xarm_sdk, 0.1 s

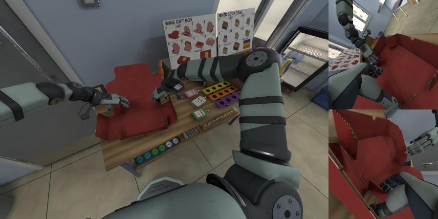R 576 -132 878, 33 -20 -92, 7 98 -19, 46, tips 12 8 105, 18 65 106, 3 66 105, -10 66 103. L 530 106 926, 17 -4 -99, -10 99 -6, 81, tips 13 11 103, 17 -89 104, 3 -90 106, -10 -90 102. Base. Camera 127 -21 1368, 59 -17 -79, -28 -96 0
right.set_servo_cartesian([575.6, -131.9, 878.4, -168.3, 19.5, 179.8])
right.set_gripper_position(482)
right.move_thumb(12.3, 7.5, 104.6)
right.move_index(17.6, 65.5, 105.5)
right.move_middle(3.2, 66.1, 105.3)
right.move_ring(-10.3, 65.9, 102.6)
left.set_servo_cartesian([529.6, 105.6, 925.9, -176.6, 9.3, -173.8])
left.set_gripper_position(850)
left.move_thumb(12.9, 10.8, 102.9)
left.move_index(17.4, -89.2, 104.2)
left.move_middle(3.4, -89.7, 105.7)
left.move_ring(-10.3, -89.6, 102.2)
base.move(0.0, 0.0, 0.0)

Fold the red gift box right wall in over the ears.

right.set_servo_cartesian([576.1, -133.4, 880.8, -168.3, 18.5, 179.3])
right.set_gripper_position(419)
right.move_thumb(12.8, 14.6, 104.1)
right.move_index(17.6, 59.9, 105.1)
right.move_middle(3.2, 62.6, 104.8)
right.move_ring(-10.3, 63.7, 102.6)
left.set_servo_cartesian([518.7, 74.0, 922.7, -174.4, 3.5, -166.7])
left.move_thumb(13.1, 9.9, 103.5)
left.move_index(17.4, -88.8, 104.5)
left.move_middle(3.5, -89.1, 105.7)
left.move_ring(-10.2, -90.0, 102.1)
base.move(0.1, 0.1, 0.0)
